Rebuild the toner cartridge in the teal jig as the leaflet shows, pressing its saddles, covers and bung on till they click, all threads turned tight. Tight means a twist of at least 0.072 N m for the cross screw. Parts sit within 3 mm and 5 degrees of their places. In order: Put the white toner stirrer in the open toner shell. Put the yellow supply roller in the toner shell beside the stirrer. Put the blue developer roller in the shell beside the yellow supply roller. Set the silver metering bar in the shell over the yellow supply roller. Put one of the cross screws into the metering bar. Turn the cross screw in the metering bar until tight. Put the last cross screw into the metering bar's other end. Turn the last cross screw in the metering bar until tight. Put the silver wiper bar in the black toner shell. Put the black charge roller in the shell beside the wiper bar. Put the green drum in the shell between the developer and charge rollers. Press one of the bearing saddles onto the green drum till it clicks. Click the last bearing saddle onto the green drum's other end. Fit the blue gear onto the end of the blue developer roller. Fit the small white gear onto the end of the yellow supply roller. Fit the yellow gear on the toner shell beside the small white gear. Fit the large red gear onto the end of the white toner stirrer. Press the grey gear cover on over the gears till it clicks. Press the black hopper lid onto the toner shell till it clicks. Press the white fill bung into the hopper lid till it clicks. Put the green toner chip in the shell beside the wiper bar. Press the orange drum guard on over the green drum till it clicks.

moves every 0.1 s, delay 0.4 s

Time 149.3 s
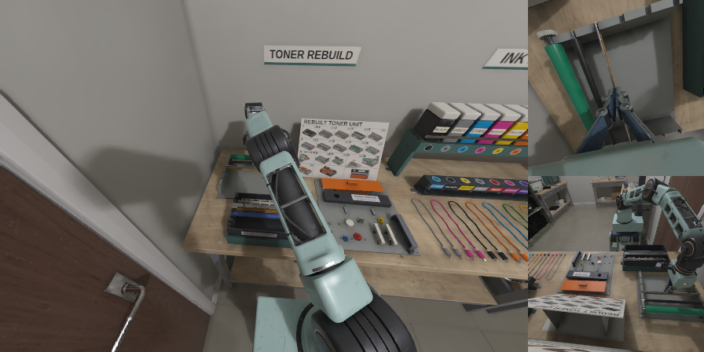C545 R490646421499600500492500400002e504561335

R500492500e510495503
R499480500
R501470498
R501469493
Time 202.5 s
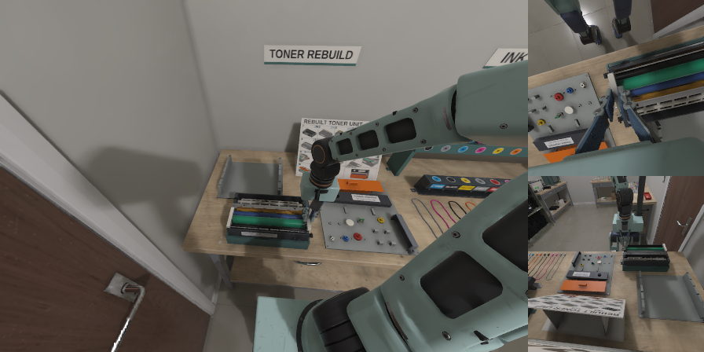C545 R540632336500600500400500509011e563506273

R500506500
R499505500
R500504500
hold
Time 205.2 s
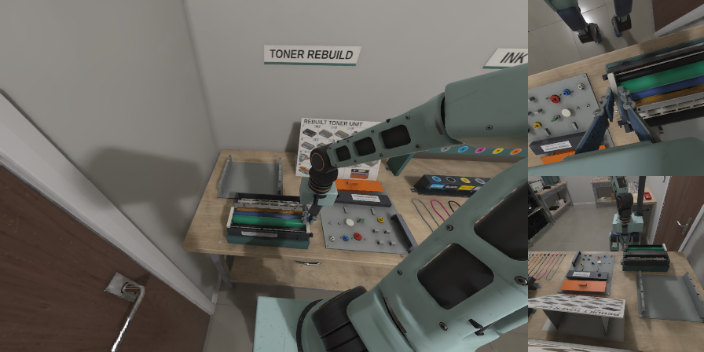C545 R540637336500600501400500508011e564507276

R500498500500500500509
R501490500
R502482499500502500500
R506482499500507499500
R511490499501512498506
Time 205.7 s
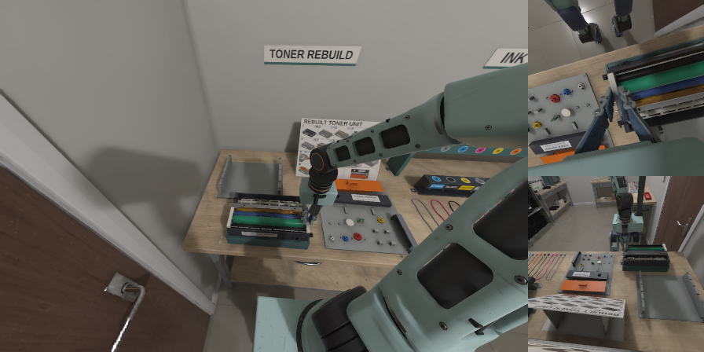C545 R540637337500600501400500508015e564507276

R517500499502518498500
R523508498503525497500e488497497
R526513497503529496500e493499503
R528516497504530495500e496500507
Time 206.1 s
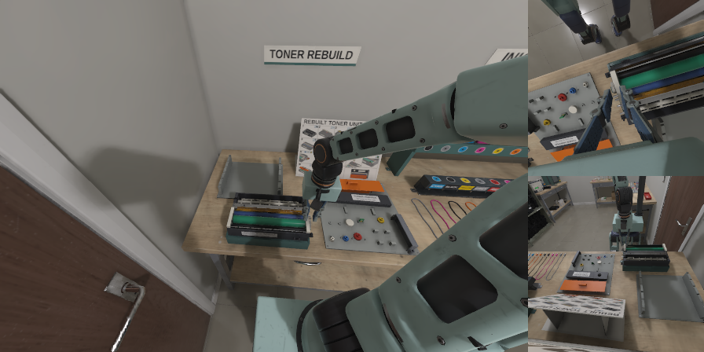C545 R542630336501600502401501515020e560504271

R529516498504530495500e500501509
R529516497504531495500e503503511
R529515497504532495500e505504513
R528515497503531494500e506504515
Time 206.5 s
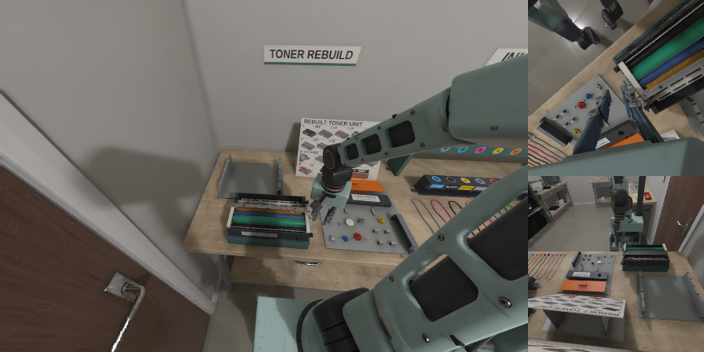C545 R552634335507600504414504550026e555503269

R528515497503530494500e508506516
R528515497504531495500e509507516
R528514497504531495500
R526514497504528495500
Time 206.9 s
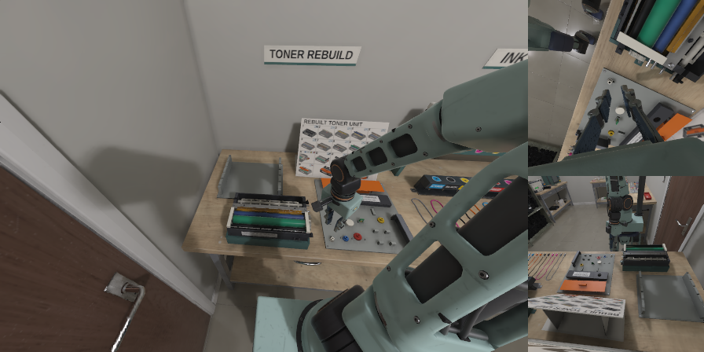C545 R564641334516599504446505584026e556504274

R520511498503522496500
R514507498502515497500
R507503499501508498500
R502501500
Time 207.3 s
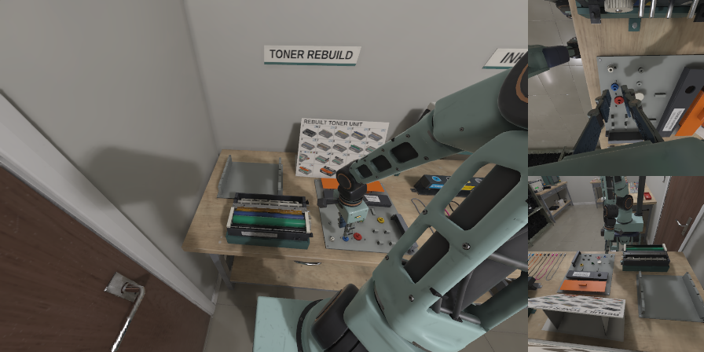C545 R576648333524597500489503599026e561507281

hold
R500500500500500500500
R500501500500500500494
R500509499
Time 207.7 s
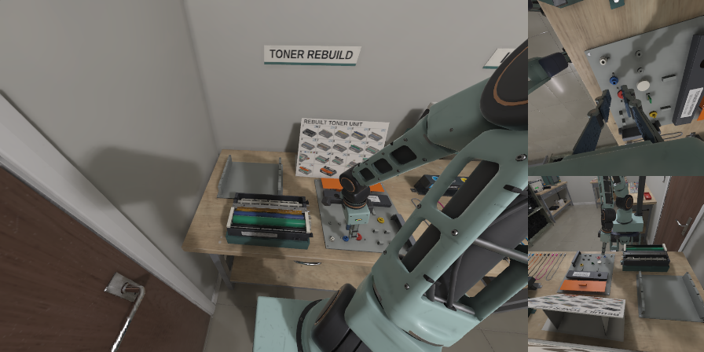C545 R581650332527596498508500600026e562510286

R500517499
R500520500500500499500
R500517500501500499500
R499510499e505505507
hold
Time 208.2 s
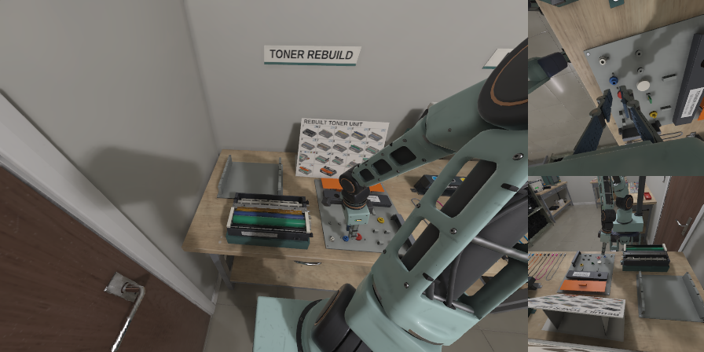C545 R582652332527596498508500600020e563510287

hold
hold
R500500500500500500489
hold
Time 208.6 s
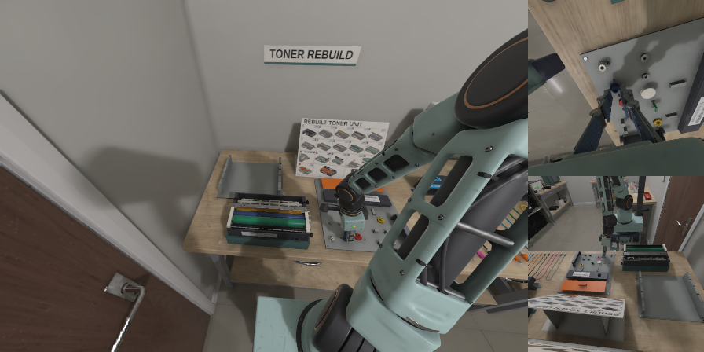C545 R582659332528596498508500600020e566514293

hold
hold
hold
R500500500500500500497
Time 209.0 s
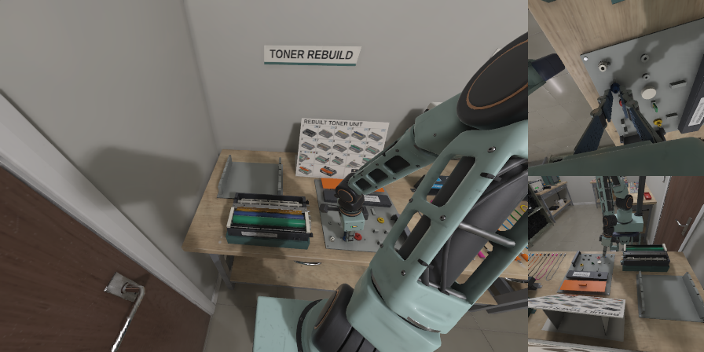C545 R582659332528596498508499600013e566514293

hold
hold
R500489500
R500479501500500502500
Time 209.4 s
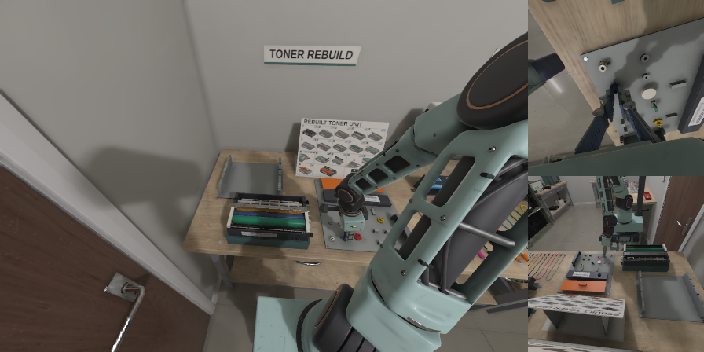C545 R582659332528596498508499600011e566514293

R497478501500500507500
R494485503501500514500
R491492505501500522500
R488497506502500528500e551515473
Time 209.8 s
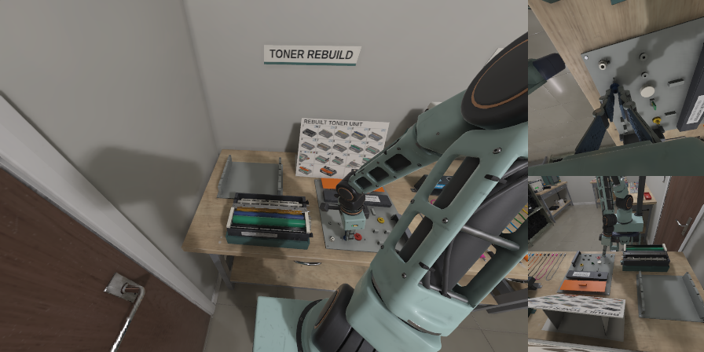C545 R581656332528596498508499600011e565513291

R486498508503500532500
R486498508503500534500
R485497509503500536500
R485497508503500535500e564558477
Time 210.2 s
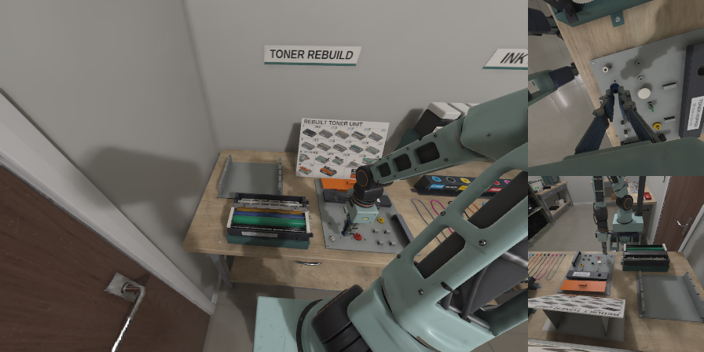C545 R579650333504600499508500600011e570510281

R485497507503500534500e556564481
R486497507502500534500e548568487
R486497507502500535500e541572492
R486497507502501534500e532572496
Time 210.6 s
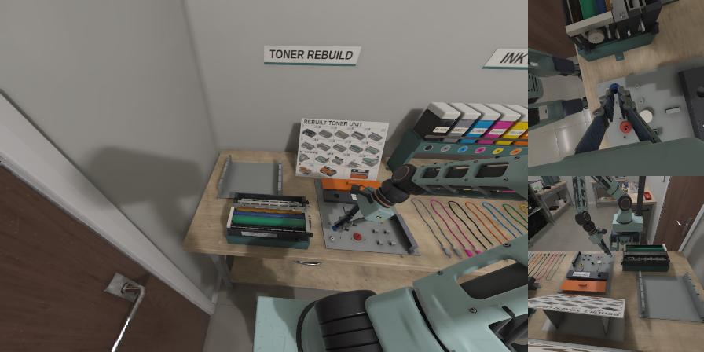C545 R572649337455589504508500600011e597525269

R485497506502501529500e522564499
R484497505502500524500
R481498504501500516500
R480499503500500508500
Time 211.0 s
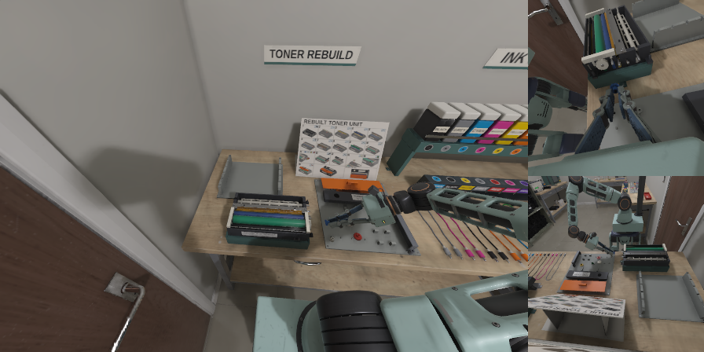C545 R566647340418556507508500600011e618553263

R486500501
hold
hold
hold
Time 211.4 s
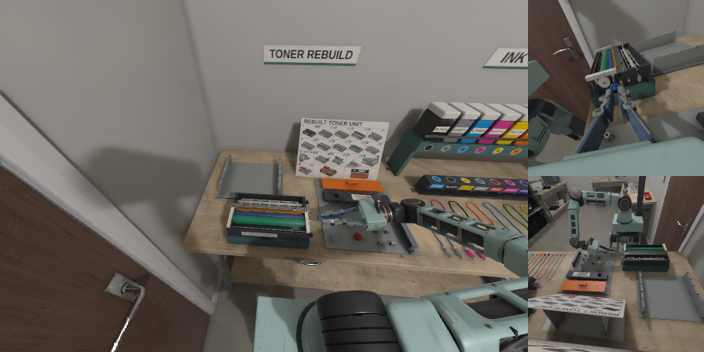C545 R559646342404528508508501600011e624576264

hold
R498500500
R495501500501500500500
R494501500
R494501500500500499500
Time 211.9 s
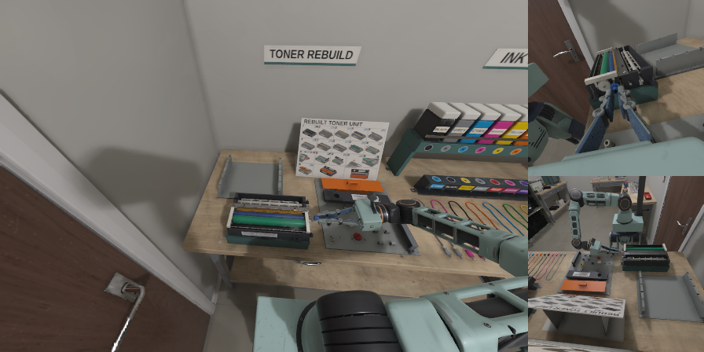C545 R557646342404528508508501600011e625577264

R494501500500500499500
R495501500
R495500501
R494500501
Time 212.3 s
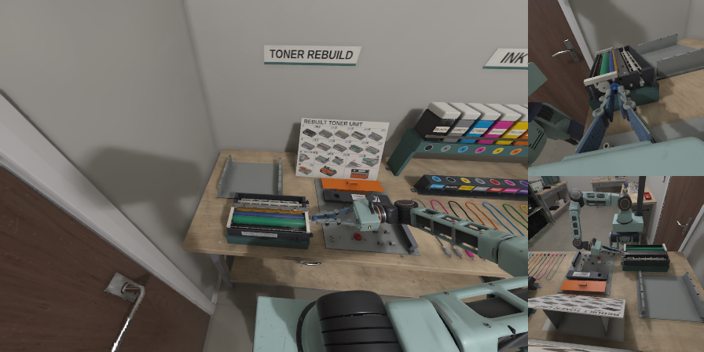C545 R555646342404528508508500600011e625577264

R494500500e501504498
R496500500e501504497
hold
hold
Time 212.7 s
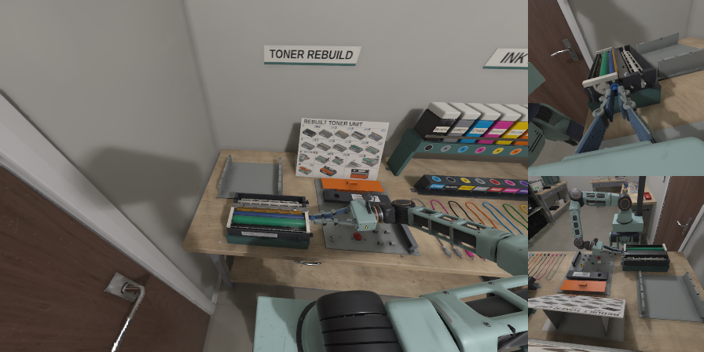C545 R553646342404528508508500600011e624576265

hold
R500500500500500500506
hold
hold
hold
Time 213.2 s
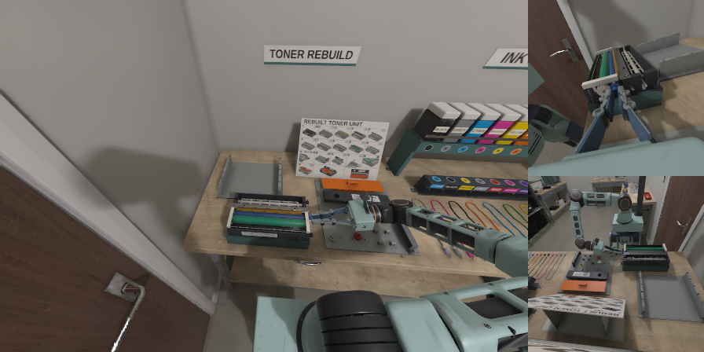C545 R551646342404528508508500600011e625577264

hold
R503501500
R508502499
R511503499
R511503499
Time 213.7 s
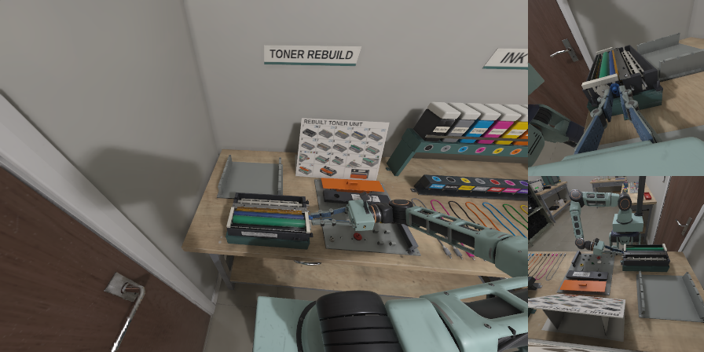C545 R551646342404528508508500600017e625577264

R508503499
hold
hold
R499499500500500500483
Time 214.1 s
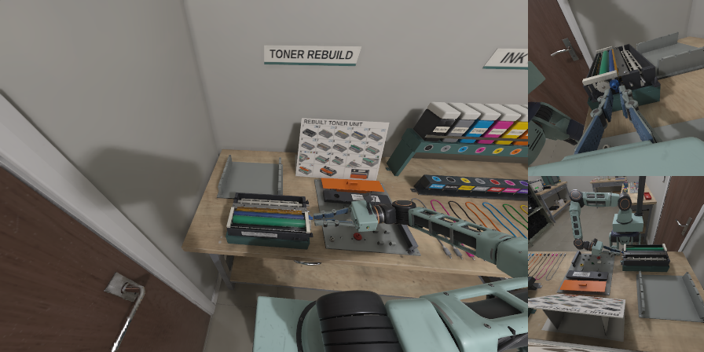C545 R555647342404528508508500600017e625578264

hold
R500500500
hold
R499500500
R494500501
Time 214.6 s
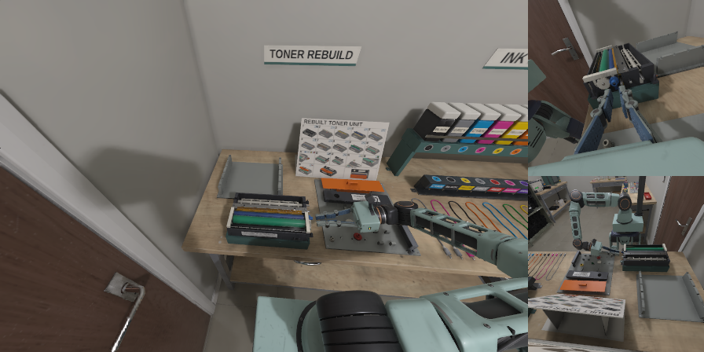C545 R556648342404528508508500600017e625578264

R490500501
R490500501
R493500501
R496500500
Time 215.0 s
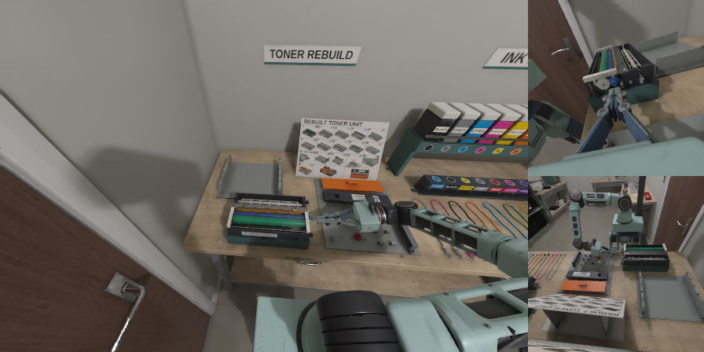C545 R556648342404528508508500600000e625578264

hold
hold
hold
R510500499500500499500
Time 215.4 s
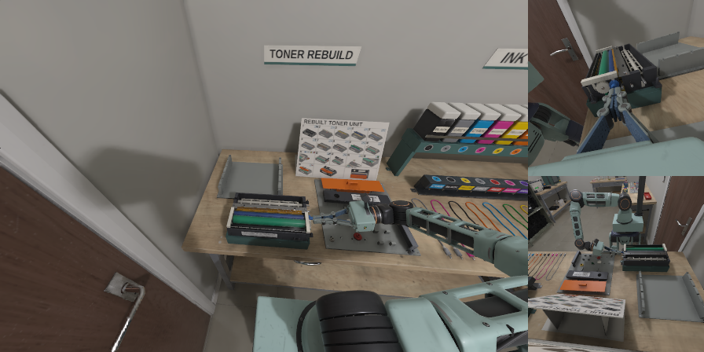C545 R552648342404528508508500600000e625578265

R519500498500499497526
R518501496502498492500
R512502496503496486500e495474499
R508502494504494479500e490460501
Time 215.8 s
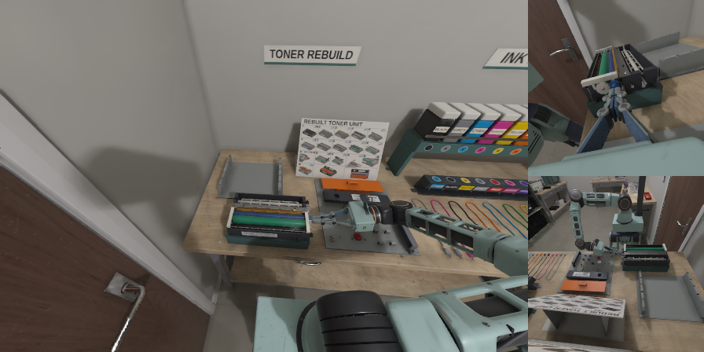C545 R552648342404528508508500600000e625578265

R507502493505493474500e483446503
R506502493505493471500e476440505
R506502493505492470500e470440506
R506502493505492470500
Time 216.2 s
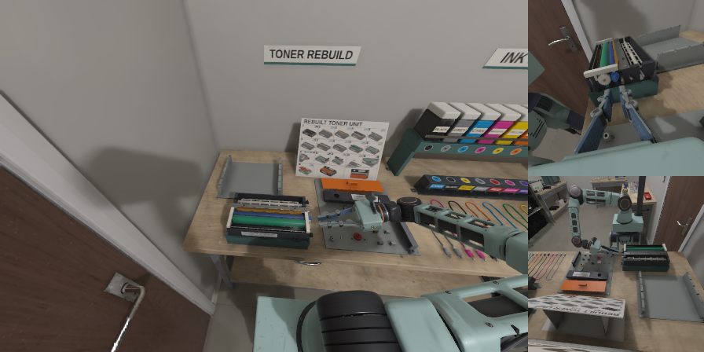C545 R558648341408539506505496600023e623571264

R506502492505492471500
R507502492506492470500
R507501493506492470500
R507501493505492470500e437453515
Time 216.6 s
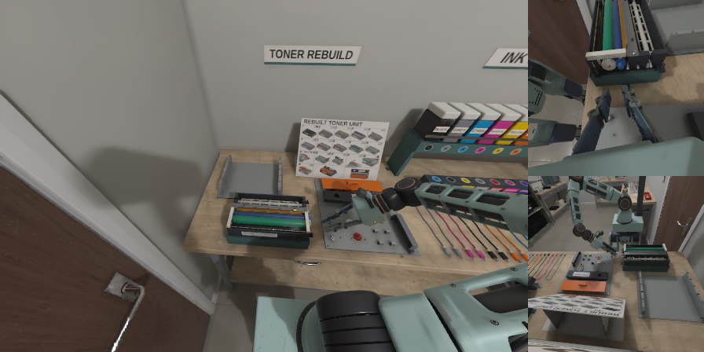C545 R561649338432573501491490599026e614546266

R508501493505492471500e432459518
R508501492505492471500e428466519
R507500493504493473500e438478516
R505499495504495478500
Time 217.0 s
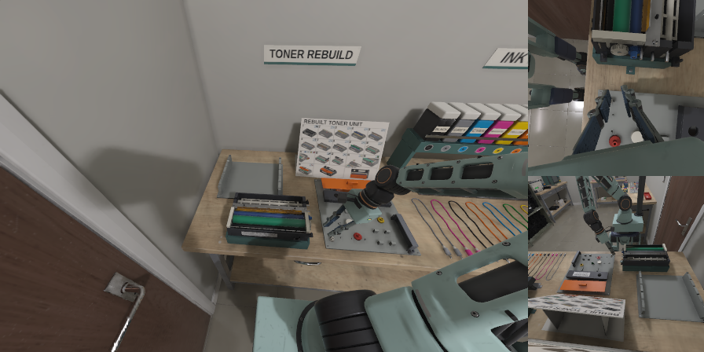C545 R564650335470595503475489596026e592521271

R504499498503497485500
R502499499501498492500
R501500500
hold
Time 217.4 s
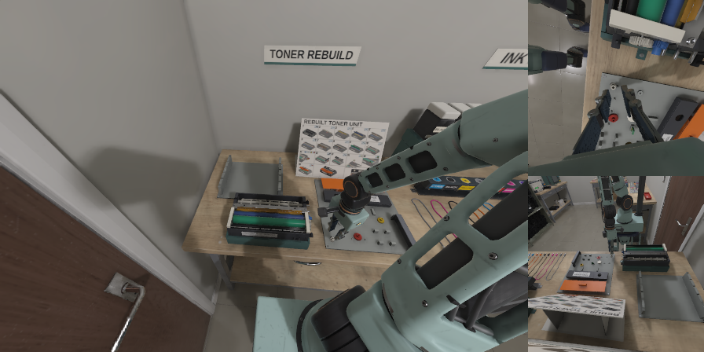C545 R567651331512599508460497592026e564508278

hold
R499509500501500500494
R499518500
R499521500
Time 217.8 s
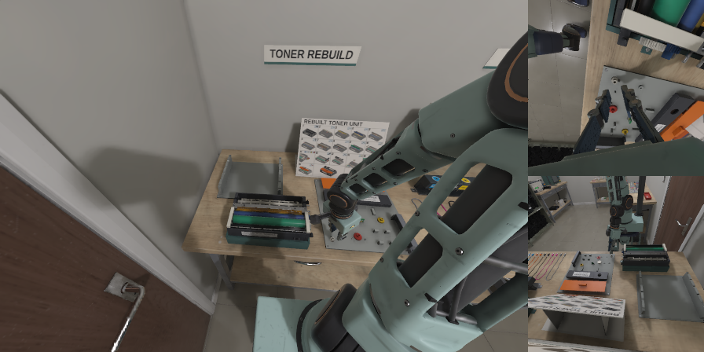C545 R568650331525596512457500590026e556506280

R499518500500500499500
R499511500
R500503500
hold
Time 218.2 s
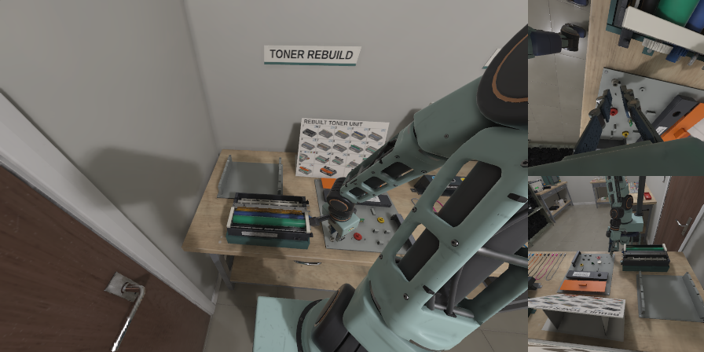C545 R568654331525596512457499590020e558508285

R500499500500500500489
R500500500
hold
hold
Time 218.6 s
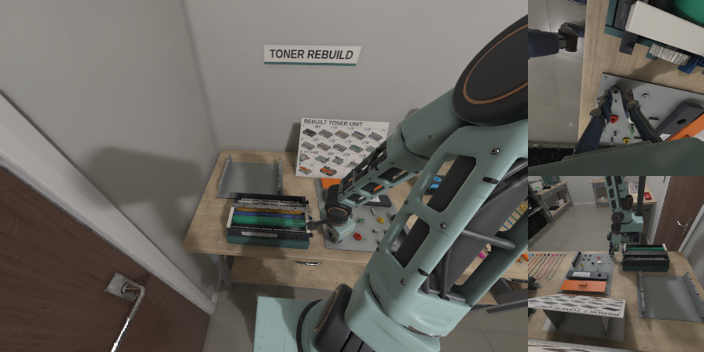C545 R567659331526596512457500590020e560511290

hold
hold
hold
hold
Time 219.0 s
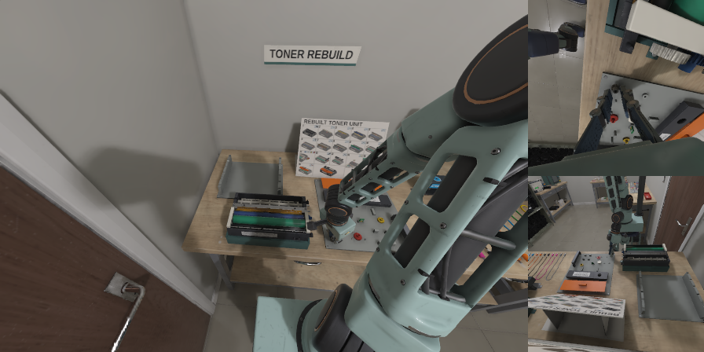C545 R568659331526596512457500590019e560511290

R500490500500500500497
R500480500500501501500
R499480501499502506500
R499487503498503511500
R499494506497504517500
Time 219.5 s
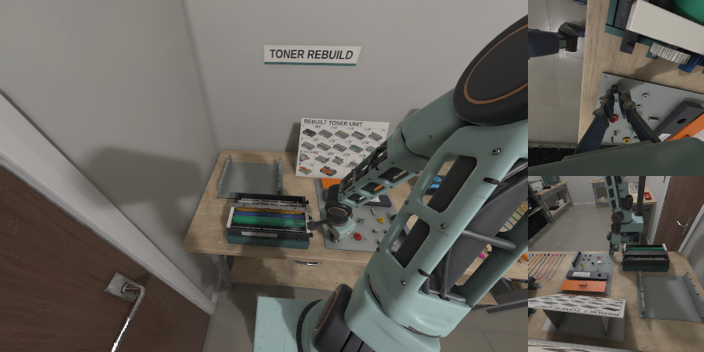C545 R568659331526596512457500590011e560511290

R497498508496506523500e554515484
R496500509495507528500e572527483
R496499510495507530500e577538482
R495498510495507531500
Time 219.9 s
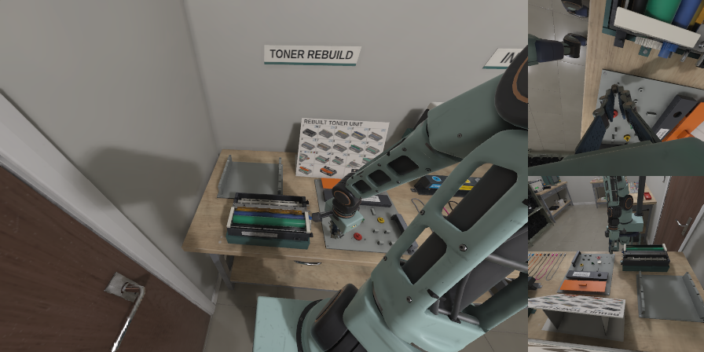C545 R567651331516598510461497592010e559507281

R495499510495508531500
R496500510495508530500
R496499509494507530500
R496499509494508530500e542563494
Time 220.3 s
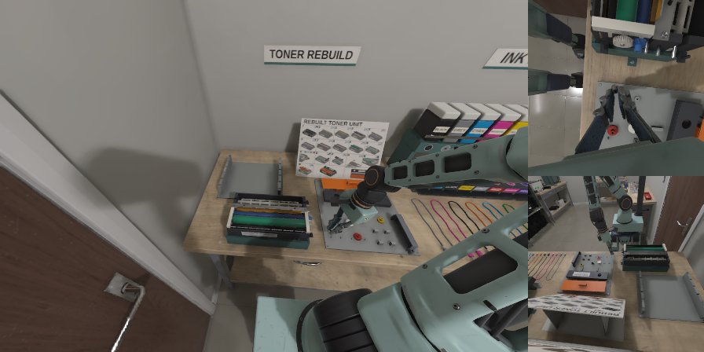C545 R566651335476597503473490596010e585517274

R497499510495508530500
R497498510495508529500
R496498509494507528500
R495499508495506524500
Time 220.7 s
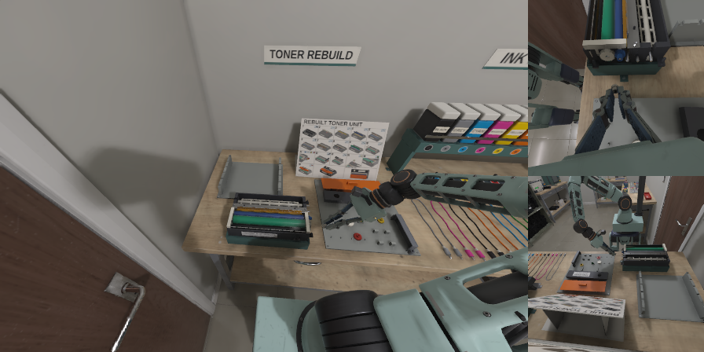C545 R564650340435576501489490599010e610540269

R493499507497505519500e509542499
R488499505498504512500
R485499503499502506500
R488500501
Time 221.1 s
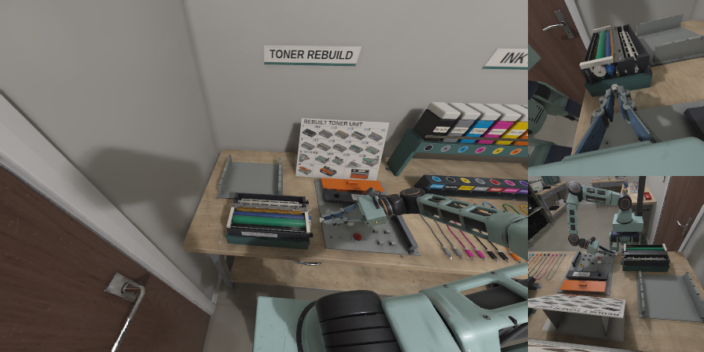C545 R563649344410543505504496600010e622566268

R496500501500500501500
hold
R500500500
hold
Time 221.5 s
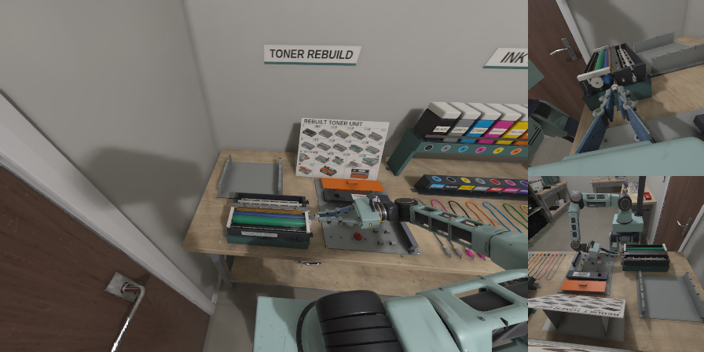C545 R558648346404528508508500600010e625578268

R498500500
R496500501
R494500501
R494500501
R494500501500500499500
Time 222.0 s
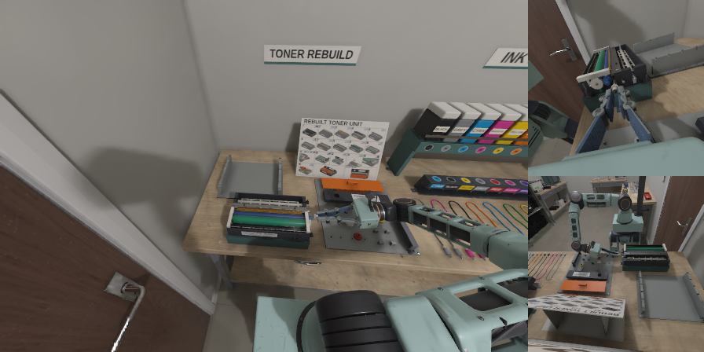C545 R557648346404527508508500600010e624579268

R495500501
R495500500
R493500500
R500500500
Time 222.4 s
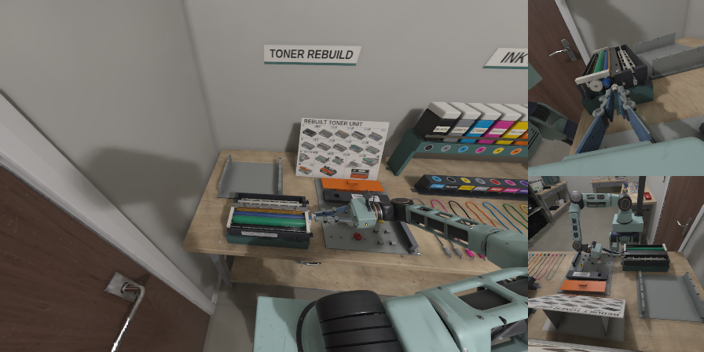C545 R555648346404527508508500600010e624578269

hold
hold
hold
hold
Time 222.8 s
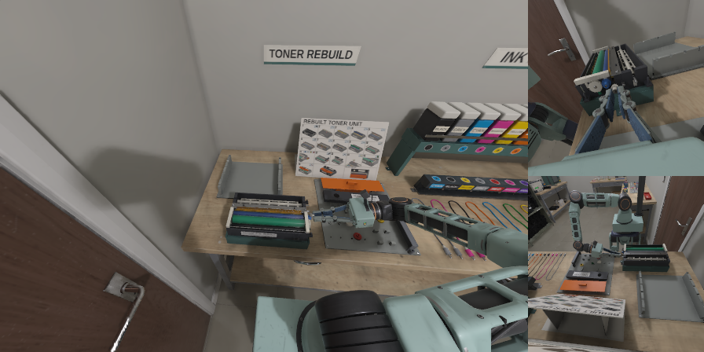C545 R554648346404528508508500600010e624578269

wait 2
R498501499
R498501498
hold
R499500500
R500499500
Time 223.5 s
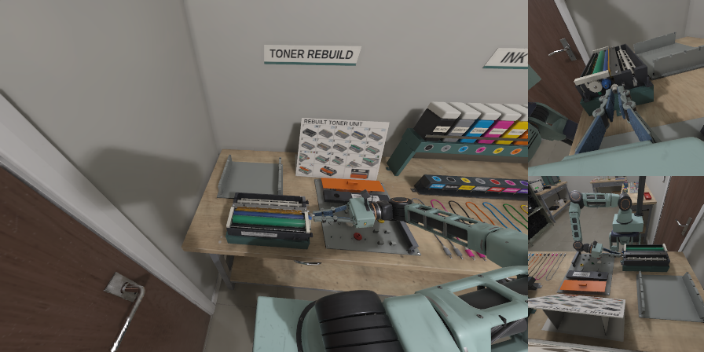C545 R554648346404528508508500600010e624578269

hold
hold
hold
R499500501500501501500
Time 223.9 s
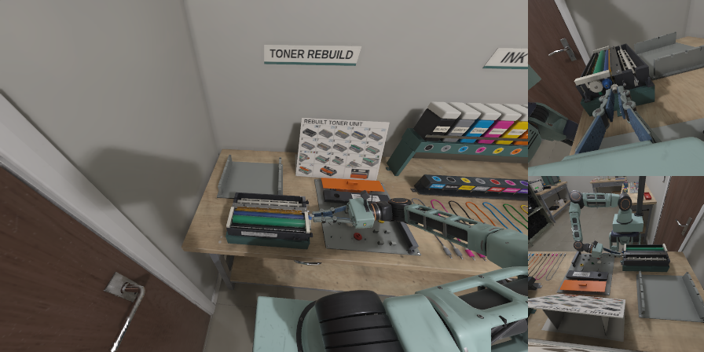C545 R554648346404528508508500600010e624578269

R497500501
R496500500
R495500500
hold
hold
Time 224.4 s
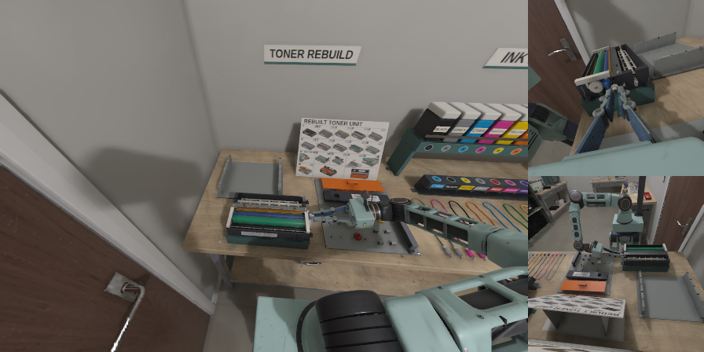C545 R554648346404528508509500600010e624578269

R499499500
hold
hold
R500500500500500500506
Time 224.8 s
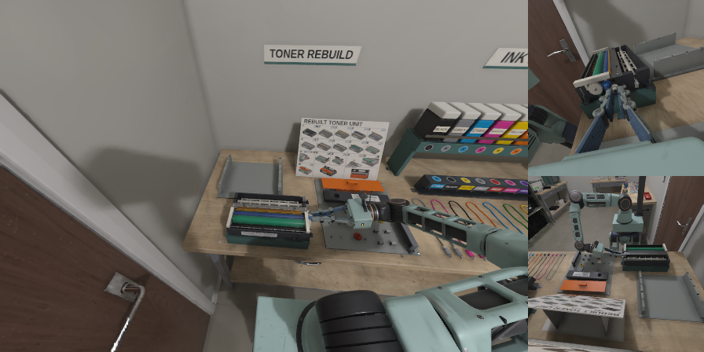C545 R552648346404527509509500600010e624578269

hold
R504502500
R508503500
R510504500
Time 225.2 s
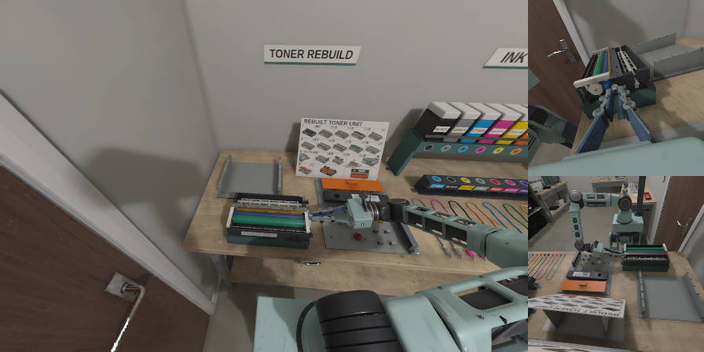C545 R552648346404527509509500600010e624578269

R509503500
R506502500
hold
hold
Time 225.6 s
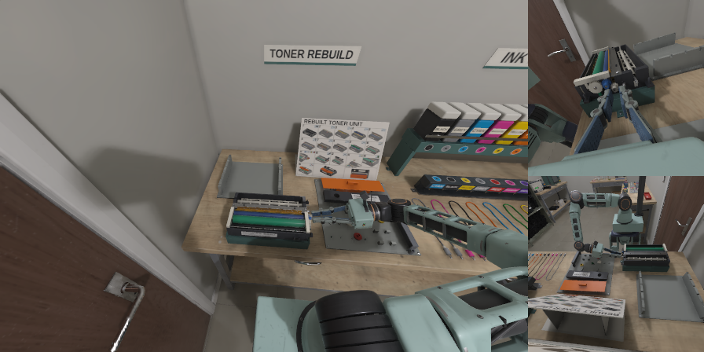C545 R554649346404527509509500600017e624578269

R500500500500500500483
hold
R500500500
hold
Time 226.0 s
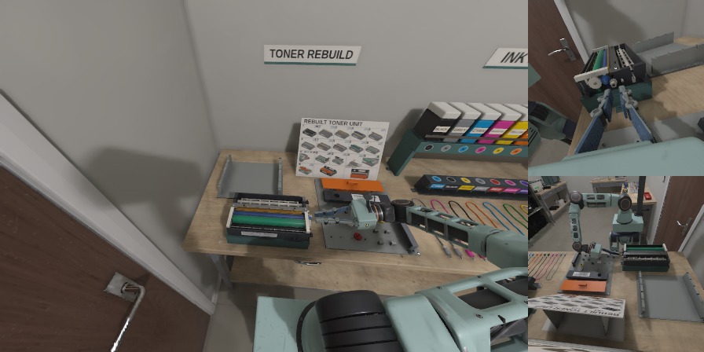C545 R556650346404527509509500600017e624579269

R499500500
R494500500
R490500501
R490500501
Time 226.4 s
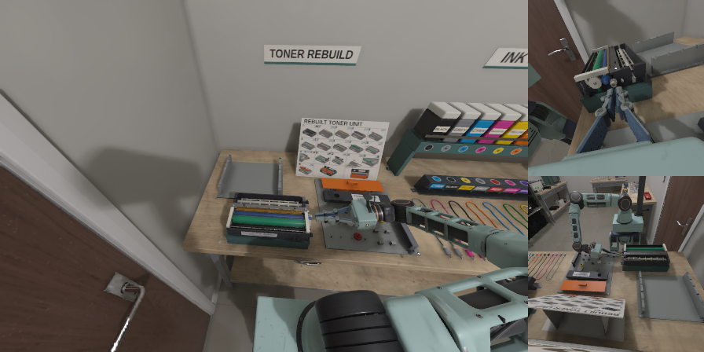C545 R556650346404527509509500600000e624579269

R492500501
hold
hold
hold
